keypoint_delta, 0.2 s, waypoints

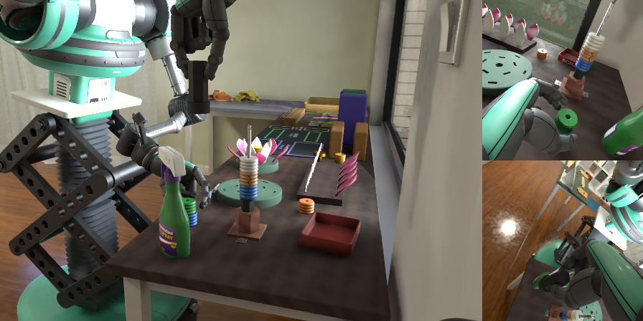R -59 31 568, -1 100 -1, -90 -1 44, 10, tips 15 30 124, 15 64 125, 6 45 63, -10 43 56, -22 42 51. L -108 322 790, 24 61 -76, -95 0 -30, 50, tips 15 -13 125, 24 -78 126, 6 -78 126, -10 -41 59, -21 -40 53. Base. Camera 370, 0 28 96, 100 -2 0

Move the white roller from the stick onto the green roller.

R500499500493500503510501494t501511497i501489497m500499500r500500500l501499500 L491490531492499497504501499t500502500i500495500m500496500r500500505l501500504 B500500500
